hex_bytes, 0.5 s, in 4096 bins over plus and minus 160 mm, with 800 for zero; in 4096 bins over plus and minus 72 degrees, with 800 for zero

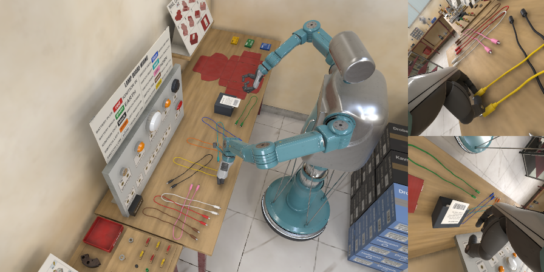R 223 1122 1329, -89 38 23, 8 64 -76, 13, tips 17 27 107, 18 67 108, 6 44 75. L 99 1329 817, 4 99 14, 30 -14 94, 0, tips 18 -35 106, 19 -56 107, 6 -44 72. Base. Camera 1329, 0 77 64, 100 0 0

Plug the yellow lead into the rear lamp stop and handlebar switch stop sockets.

800800800800800800DD18008008008008008008008008008048B259B8167CD942FFF7FA7EE80E8028207FC8027FE7C6800800800
